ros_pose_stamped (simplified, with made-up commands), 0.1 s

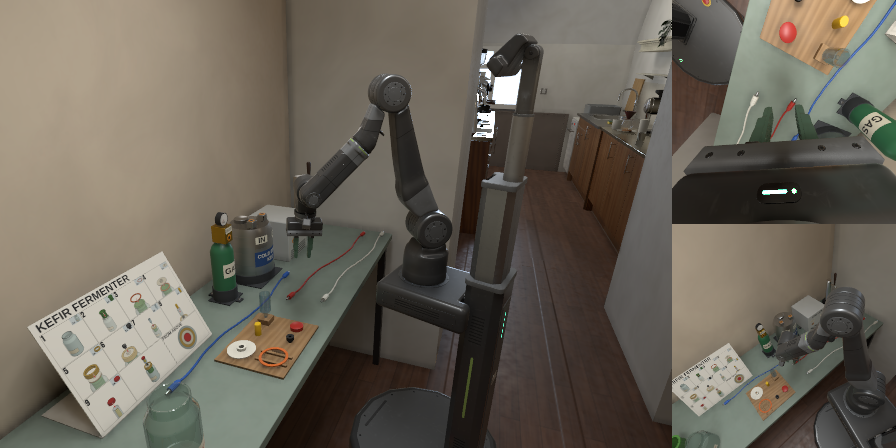R 388 234 1002, 9 1 -100, 68 73 7, 32. Base. Camera -429 1208 1593, 54 -76 -36, -82 -58 1
pose: {position: {x: 0.3879, y: 0.2343, z: 1.0021}, orientation: {x: 0.368, y: 0.929, z: 0.022, w: 0.040}}
gripper: {position: 0.0315}
base: {forward: 0.0000, left: 0.0000, turn_left: 0.000}

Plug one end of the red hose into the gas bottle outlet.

pose: {position: {x: 0.4196, y: 0.2181, z: 0.9672}, orientation: {x: 0.459, y: 0.885, z: 0.068, w: -0.044}}
base: {forward: -0.0001, left: 0.0001, turn_left: 0.000}
